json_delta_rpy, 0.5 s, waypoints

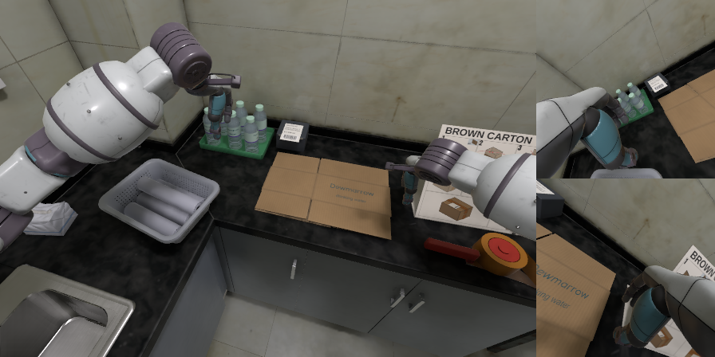R 738 -372 95, -1 -12 -99, 96 -29 2, 54, tips 22 20 153, 30 94 155, 6 94 154. L 744 195 298, 0 4 -100, -100 3 0, 56, tips 22 -20 153, 30 -96 154, 6 -96 154. Base. Head 6 46. Camera 161 8 702, 69 7 -72, 10 -100 0

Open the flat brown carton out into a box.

{"right": {"position": {"x": -0.1, "y": 0.2, "z": 0.0}, "grip": 0.42, "thumb": {"thumb_x": 0.0, "thumb_y": 1.9, "thumb_z": -0.1}, "index": {"index_x": 0.0, "index_y": -1.9, "index_z": -0.1}, "middle": {"middle_x": 0.0, "middle_y": -0.5, "middle_z": 0.0}}, "left": {"position": {"x": 43.7, "y": -47.3, "z": -109.4}, "rotation": {"roll": 1.1, "pitch": -0.9, "yaw": -0.9}, "grip": 0.42, "thumb": {"thumb_x": -0.1, "thumb_y": -3.0, "thumb_z": 0.5}, "index": {"index_x": 0.0, "index_y": 2.0, "index_z": -0.1}, "middle": {"middle_x": 0.0, "middle_y": 3.5, "middle_z": -0.3}}}
